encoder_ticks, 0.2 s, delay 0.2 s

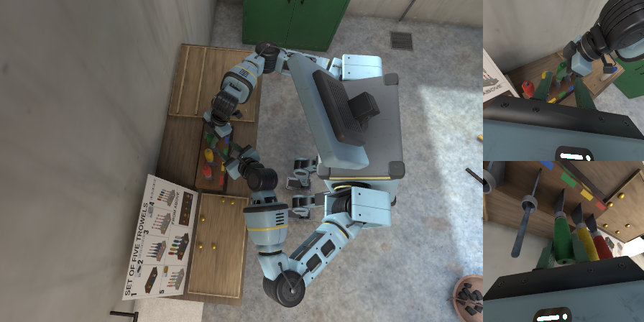R joints 111 17 -73 89 76 -84 24, 571 10 220, 29 30 -91, -72 69 0, 31. L joints 128 53 -81 128 -107 53 43, 493 86 343, 60 -60 -53, -70 -71 0, 42. Torso joints 423. Base. Camera 425 428 1282, 1 -31 -95, -99 -11 2
3316,2239,1221,3058,2912,1093,2318,31,3499,2649,1130,3510,827,2646,2534,42,423,0,0,2048

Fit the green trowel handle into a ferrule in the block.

3311,2242,1219,3062,2909,1095,2319,0,3499,2649,1130,3510,827,2646,2535,42,423,0,0,2048
